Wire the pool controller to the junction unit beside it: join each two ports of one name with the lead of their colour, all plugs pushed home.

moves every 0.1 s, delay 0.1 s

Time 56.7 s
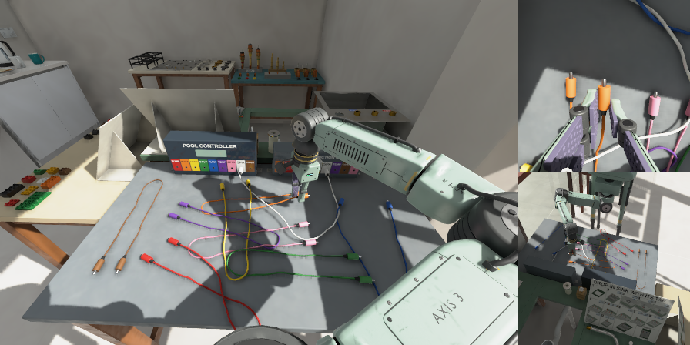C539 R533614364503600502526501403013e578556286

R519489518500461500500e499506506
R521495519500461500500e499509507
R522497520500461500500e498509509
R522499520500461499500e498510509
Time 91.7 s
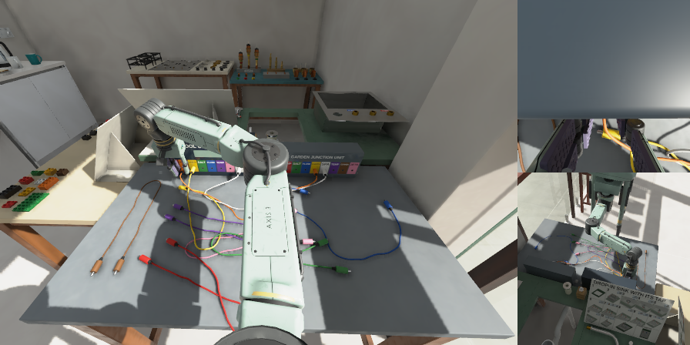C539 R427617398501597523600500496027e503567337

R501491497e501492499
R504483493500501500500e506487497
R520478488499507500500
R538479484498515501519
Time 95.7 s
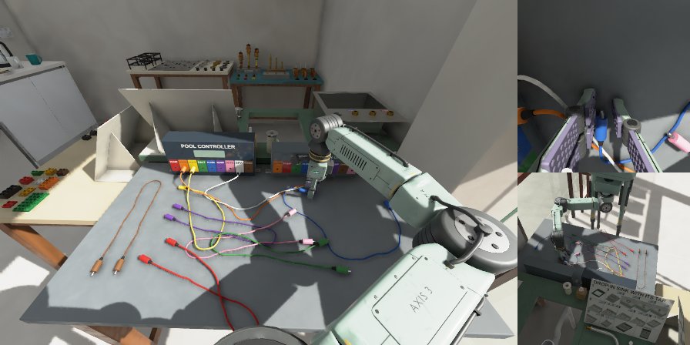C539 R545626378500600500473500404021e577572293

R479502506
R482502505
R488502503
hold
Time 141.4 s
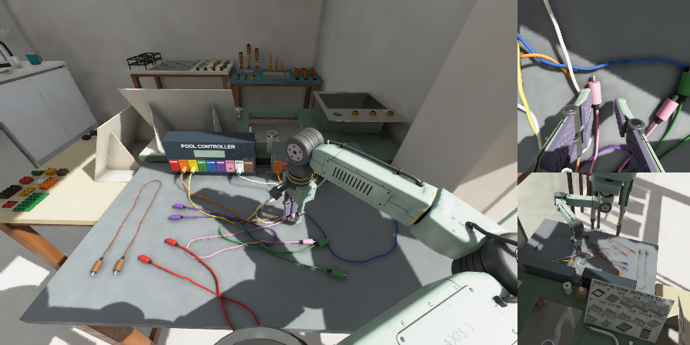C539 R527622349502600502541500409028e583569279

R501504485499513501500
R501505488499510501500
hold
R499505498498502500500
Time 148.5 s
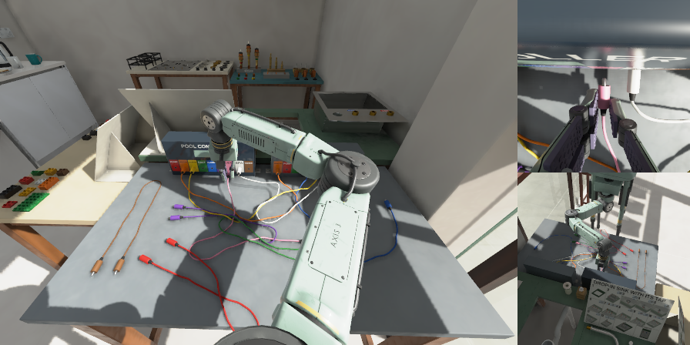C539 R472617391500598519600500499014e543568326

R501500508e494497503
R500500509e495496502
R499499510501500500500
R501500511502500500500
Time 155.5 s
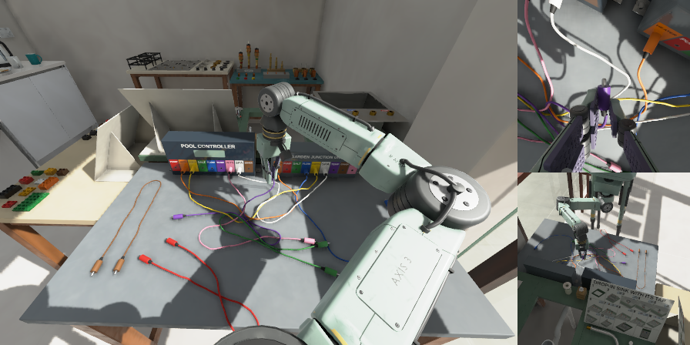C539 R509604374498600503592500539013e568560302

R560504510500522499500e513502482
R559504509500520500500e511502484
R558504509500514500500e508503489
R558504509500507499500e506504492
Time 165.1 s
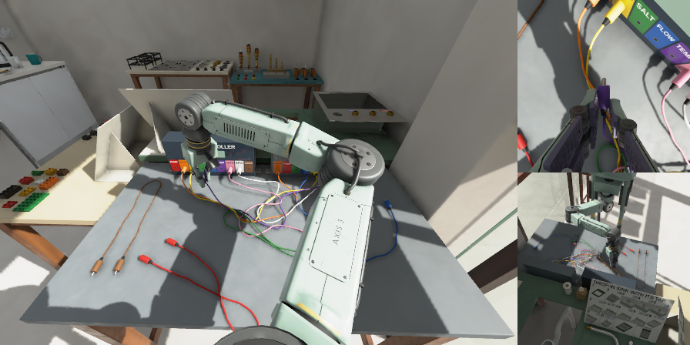C539 R455607375489598515581500558014e542560325

R514503524500540500500e490490502
R512514526500530500500e490500505
R510524527501519500500
R505522519501509500500
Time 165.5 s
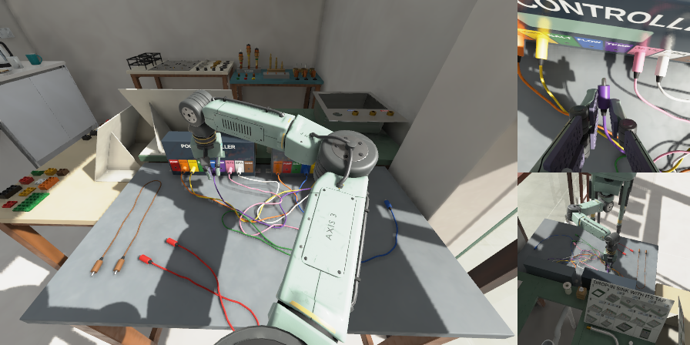C539 R461610386499598519600500506014e538557326

R502514510
R500507504
hold
hold
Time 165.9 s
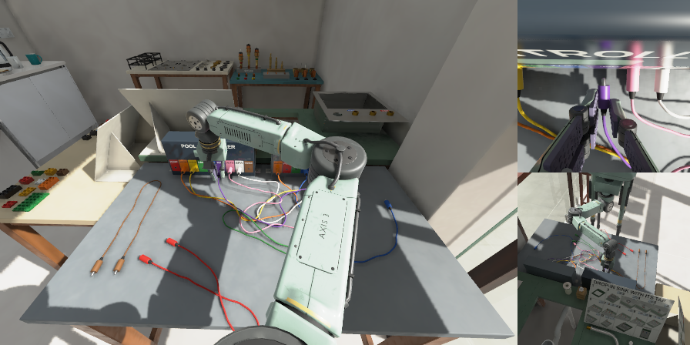C539 R463617392501598520600500498014e536561327

R500500500
hold
hold
hold
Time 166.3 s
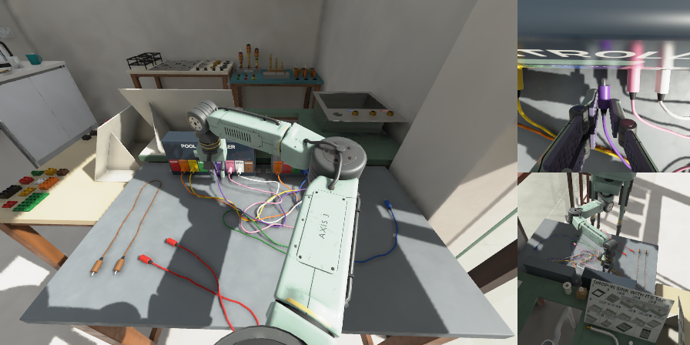C539 R463617392500598520600500498014e536561327

R500500503499500500500
R500500507499501500500
R499500509
R500500509
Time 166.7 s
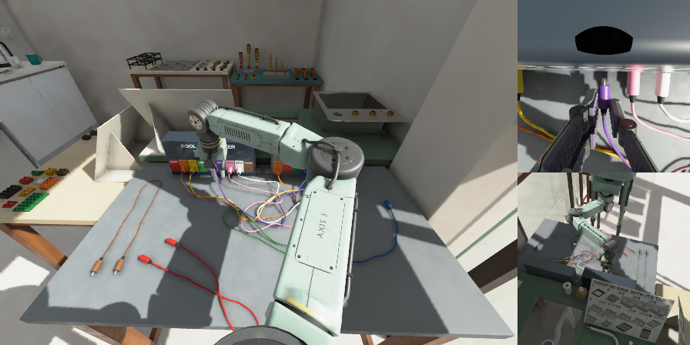C539 R463617393501598519600500498014e535561328

R500500509501500500500
R500500510
R500500511502500500500
R500500510
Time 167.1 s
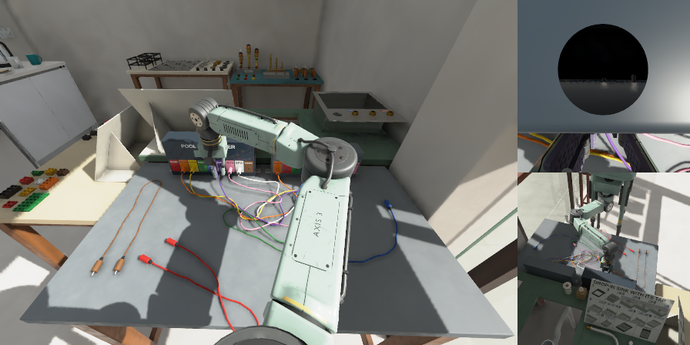C539 R463617397501598518600500497014e533562329

hold
hold
R500500504502500500500e500495499
R500500501500500500513
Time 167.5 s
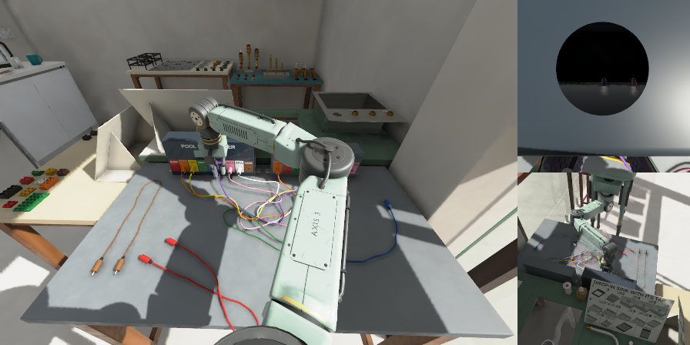C539 R463617397501598518600499497014e532562330

R500500500
hold
hold
R500499500
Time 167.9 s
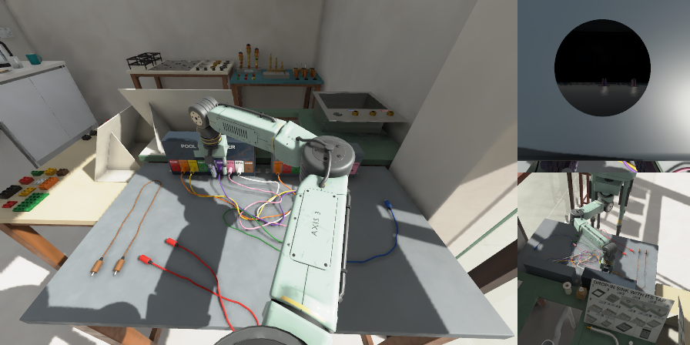C539 R463617397501598518600499497027e532561329

R500492497
R502484492500501500500
R513478482500507500500
R526478473499515500519
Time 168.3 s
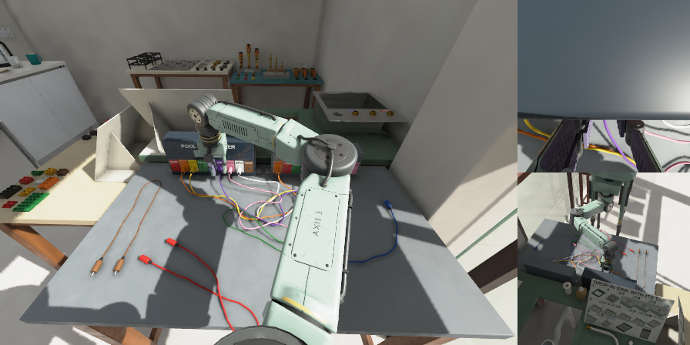C539 R463613395501598518600499497027e533559329

R537486468498525501500e531483478
R544496466497534501500e534486475
R546500465497538501500e534489473
R547501464497539502500e535489469
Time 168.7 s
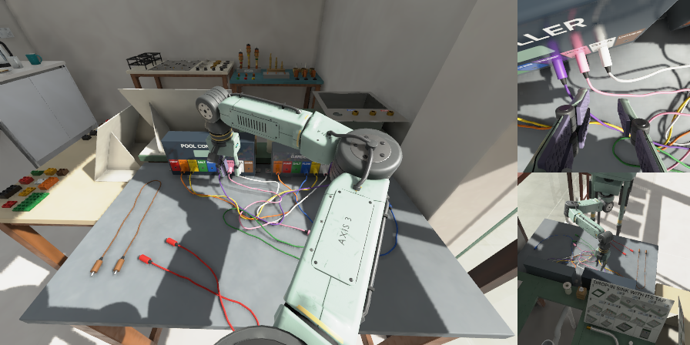C539 R478607382506599515593500463040e546553319

R547501464497539502500e534490466
R547501464497539502500e535502467
R546501464497538502500e536510466
R547501464497538503500
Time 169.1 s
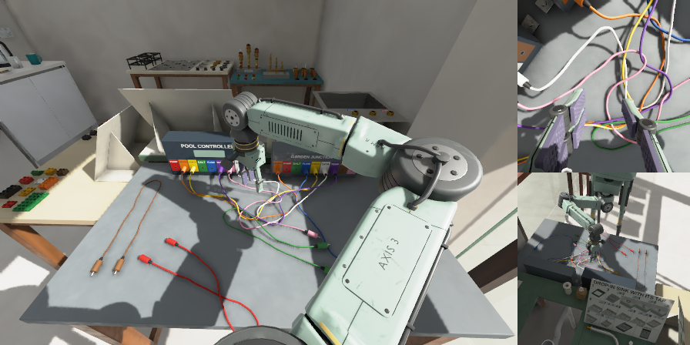C539 R498607367510599507557501418046e562550305

R548501464498539503500
R546501464499539503500
R547501464499539503500e524495446
R544502466499536503500
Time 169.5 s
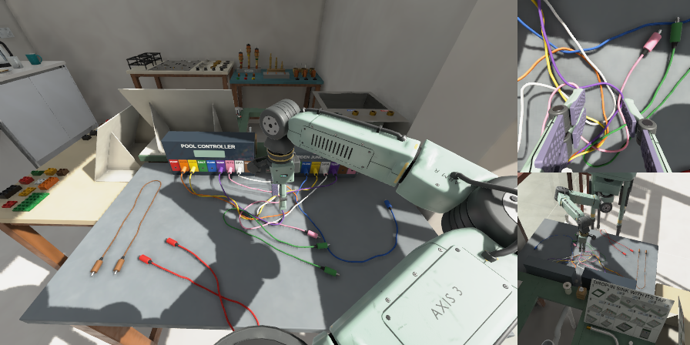C539 R518608351507600501502501400046e576552285

R539507470500531502500
R529514478500522501500
R518516487499513500500
R506513496499505500500
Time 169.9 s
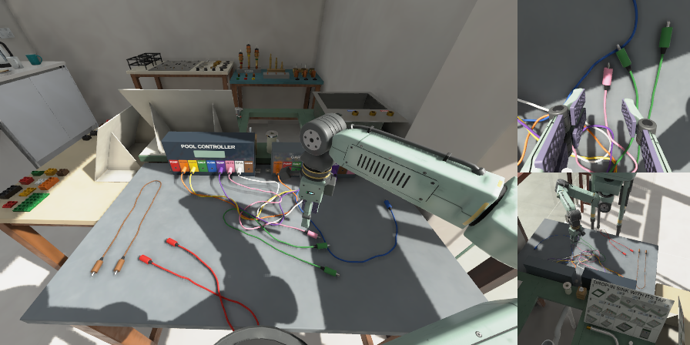C539 R534610339503600499461501408046e583552264

R500508499
hold
R500500500
hold
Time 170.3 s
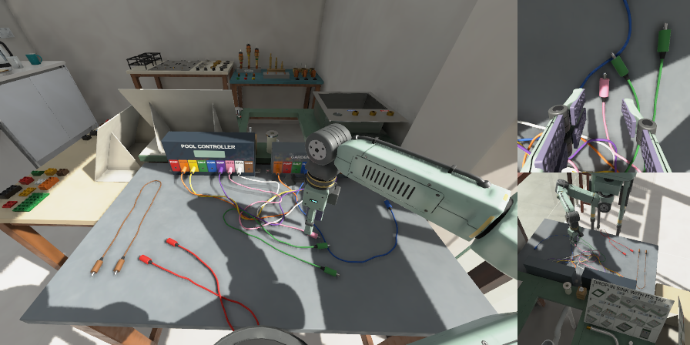C539 R536615337503600498454500411046e584554263

R500501501500500500481
R500506500500501500500
R500512500
R500517500500502500500e501504500
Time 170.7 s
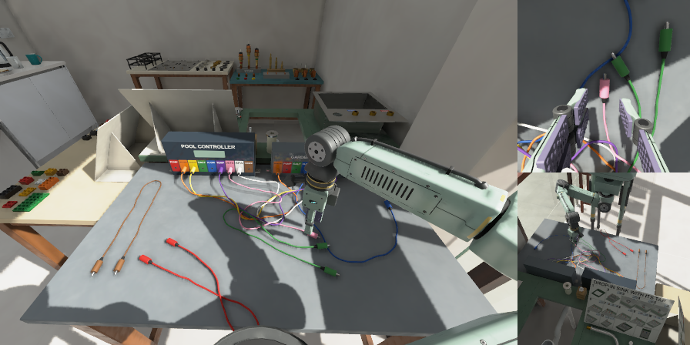C539 R536617337503600498453500412036e584554263

R499519500500503500500e501504501
R499517500
R500513500
R500509500
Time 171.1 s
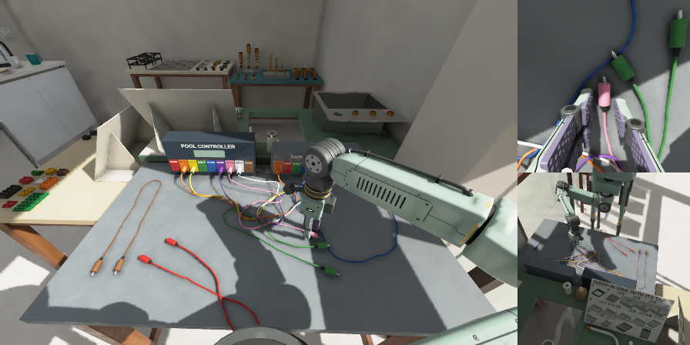C539 R536624337503600498450500413027e585557264

R500506500
hold
hold
R500502500500500500500
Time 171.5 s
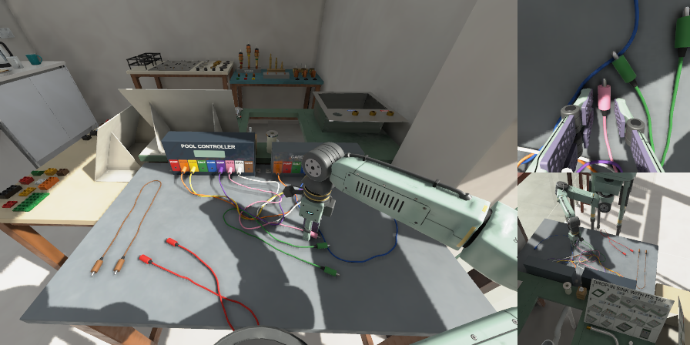C539 R536626337503600498450500413027e585558264

R500502500500500500473
hold
hold
hold
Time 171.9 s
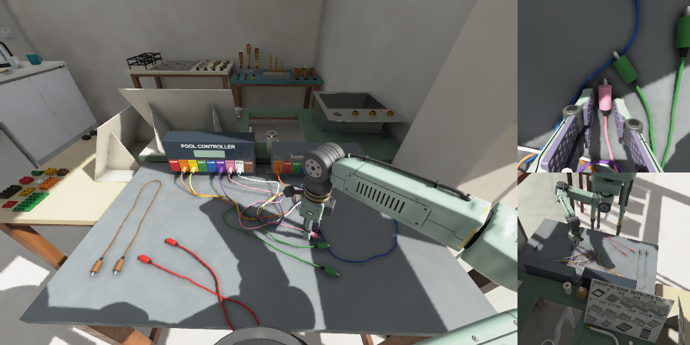C539 R536626337503600499450501413021e585558263

hold
hold
hold
hold
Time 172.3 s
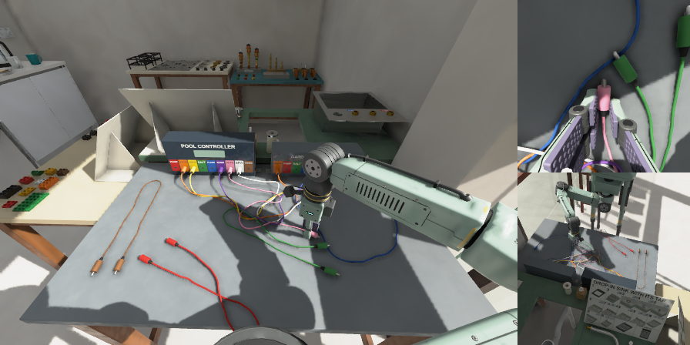C539 R536626337503600499450501413013e585558263

hold
hold
R500492500
R501481501499498500500
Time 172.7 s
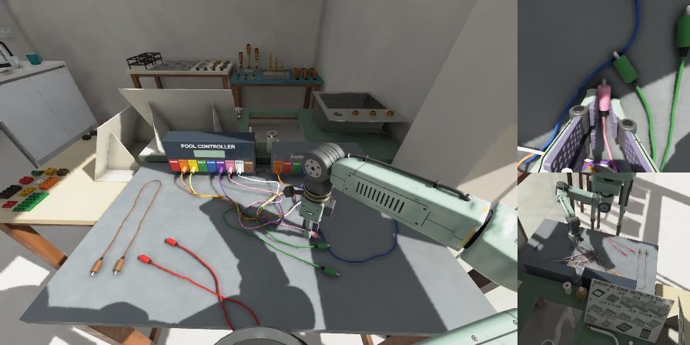C539 R536626337503600499450500413013e585558263

R506467505500489500500
R512460510500479500500e497489499
R522469519500470500500e498497505
R530481526500463500500e500507510
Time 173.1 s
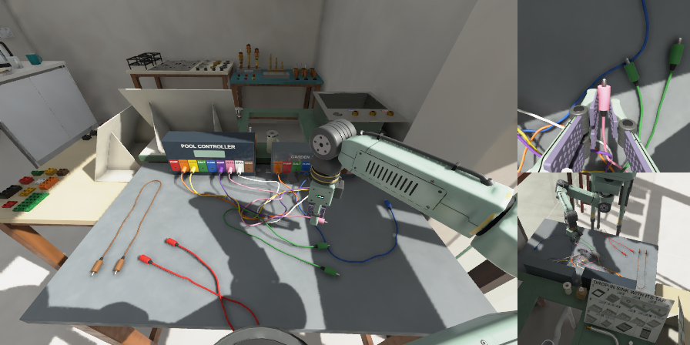C539 R540611341503600499471500404013e584554263

R535492530500461500500
R536497532500459499500
R536500531500460499500e499512517
R536500531501460499500e498510517
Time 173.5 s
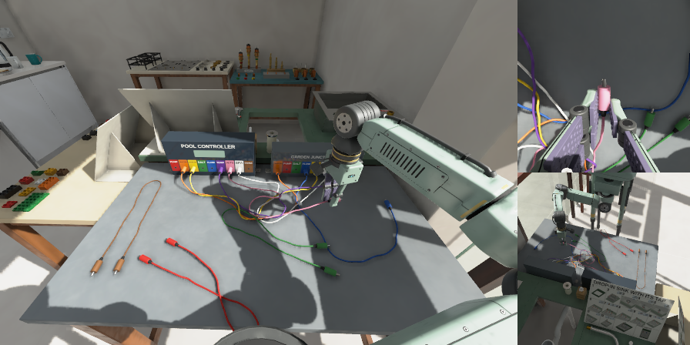C539 R555608354502600500530500405013e585560268

R536500531501460499500e497510518
R536501531501459499500e495508521
R536501531501460499500e493505523
R537501532501460499500e491504526
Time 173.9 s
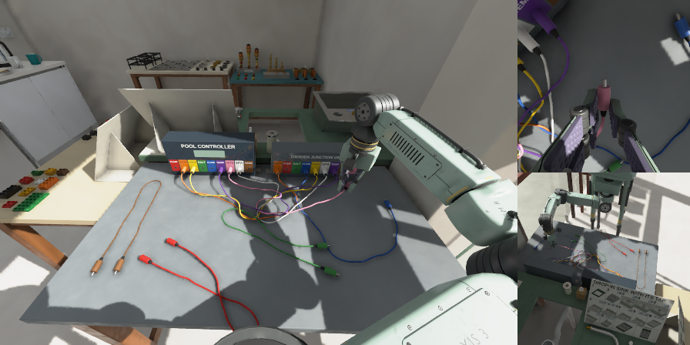C539 R571608367501600502580500440013e583564277

R536501532501460499500e489505528
R536504533501462499500e486506532
R526515531501475499500e485507530
R516524527501487499500
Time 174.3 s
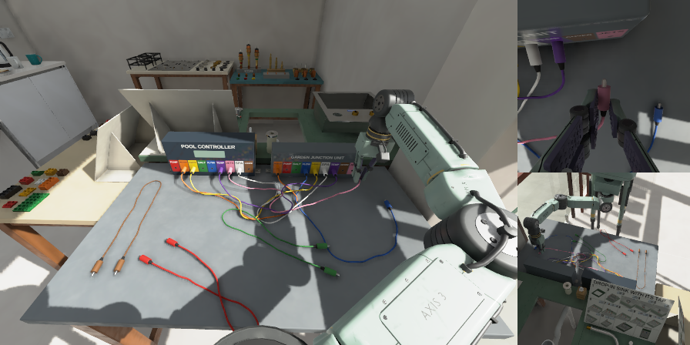C539 R585609379499600502599501487013e578567290

R509523520501494498500
R503515512
R501507505
hold
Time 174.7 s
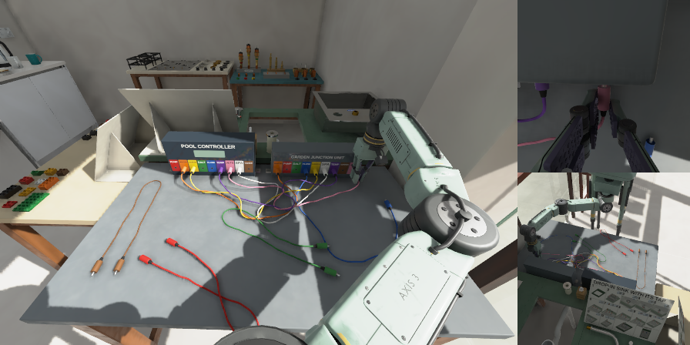C539 R590618388500600503600500499013e573571298

R500501500
hold
R500500501
R499499504
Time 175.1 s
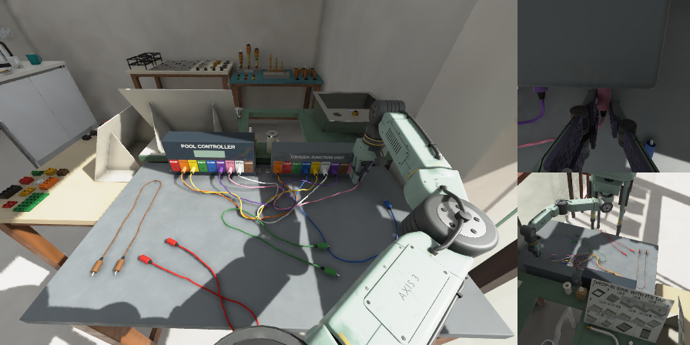C539 R590618388500600503600500499013e574571298

R499500507
R500500508
R501500508
R501500509
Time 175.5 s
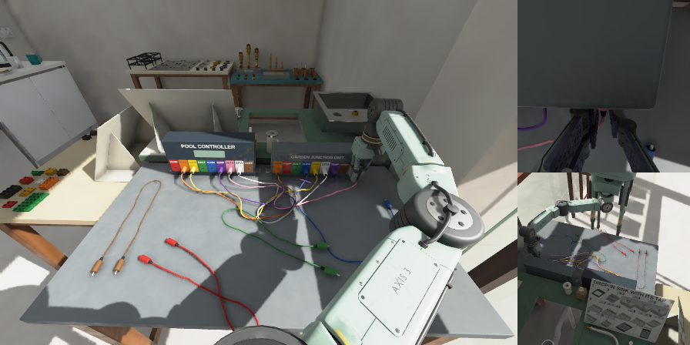C539 R590618391500600503600500499013e571571301

R500500511502500500500
R500500511
R500500511
hold
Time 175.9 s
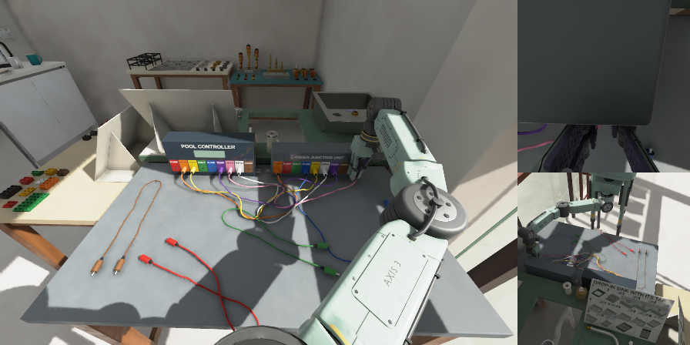C539 R590618394499600503600501499013e569571305

R500500507
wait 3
R500500504502500500500
R500500501500500500514
R500500500
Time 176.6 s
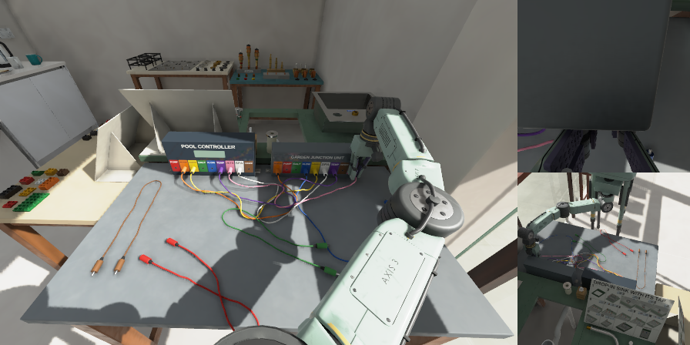C539 R590618394499600502600501499013e568571306

hold
hold
hold
hold
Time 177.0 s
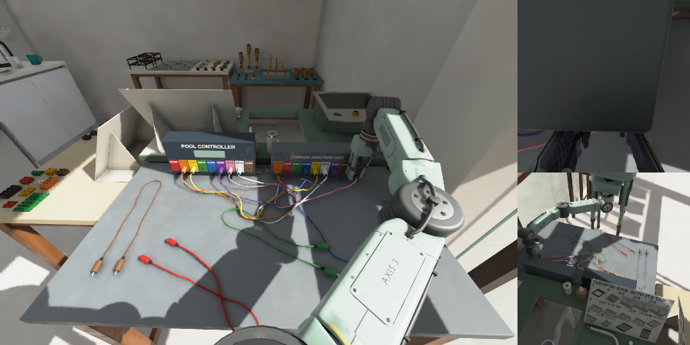C539 R590618394500600502600501499027e568571306

R500499500
R500493497
R501486493
R507479482501501500500e513487481
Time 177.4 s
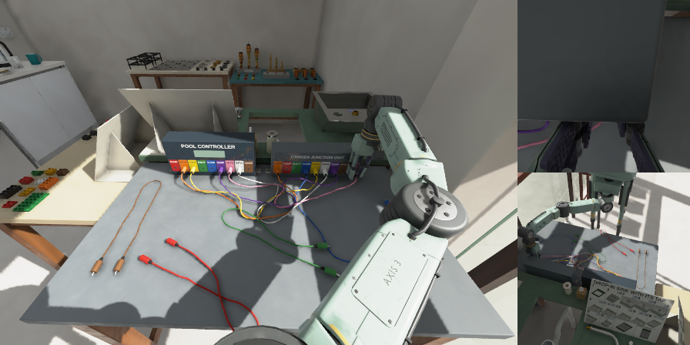C539 R590616393500600502600500499027e568570305

R513476472503501500519
R521483463505502500500
R525493459506503500500
R528498457507503500500
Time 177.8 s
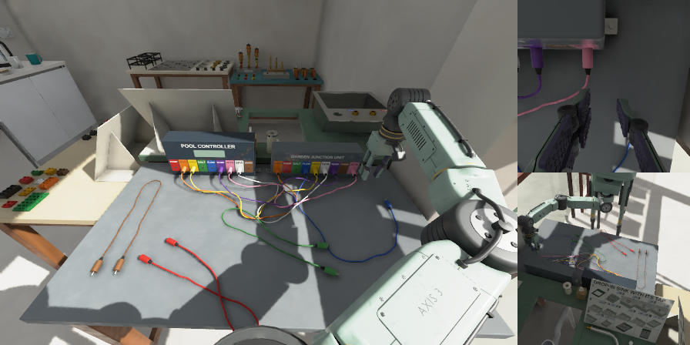C539 R597607379501600508600500497037e577566291

R527500459507503500500e521506445
R523506464506503500500e515506453
R517514473504502501500
R510516485502501501500
